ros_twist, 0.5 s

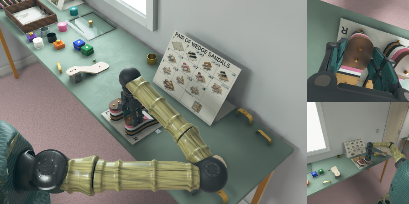R 457 -435 92, 1 -1 -100, 71 71 0, 57. Base. Camera -500 -602 1138, 71 6 -70, 8 -100 0

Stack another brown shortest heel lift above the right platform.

twist: {linear: {x: 0.000, y: -0.002, z: -0.001}, angular: {x: 0.00, y: 0.00, z: 0.00}}
gripper: {position: 0.071}
cmd_vel: {linear: {x: 0.000, y: 0.000}, angular: {z: 0.000}}
